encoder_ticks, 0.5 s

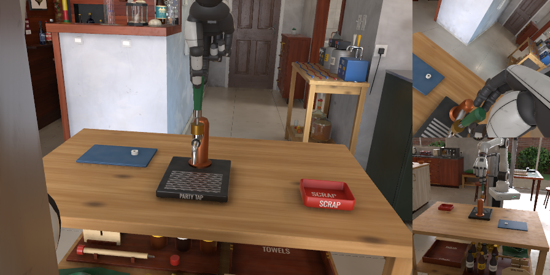R joints 44 5 95 5 55 -47, 537 -360 293, -1 1 -100, 94 -35 -1, 33, tips 22 39 177, 34 93 178, 9 94 178, -14 57 93, -30 56 84. Torso joints 454. Camera -264 -118 443, 89 -30 -34, -31 -95 3
2550,2108,3133,2104,2674,1512,33,22,39,177,34,93,178,9,94,178,-14,57,93,-30,56,84,454

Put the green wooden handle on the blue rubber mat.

2447,2075,3170,1732,2637,2160,33,22,39,177,34,93,178,9,94,178,-14,57,93,-30,55,85,454
